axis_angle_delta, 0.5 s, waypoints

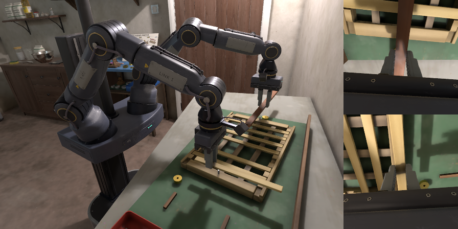R 583 -106 80, 0 0 -100, 1 -100 0, 19. L 622 318 102, 0 0 -100, -100 4 0, 21. Base. Camera 804 -559 506, -55 70 -46, 81 58 -9

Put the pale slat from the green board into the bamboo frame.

right position: -2.3 13.6 -0.3; rotation: 0.04 -0.03 -1.00 2.3; gripper: 0.9
left position: 0.0 0.0 0.0; gripper: 0.9
base: 0.0 0.0 0.0
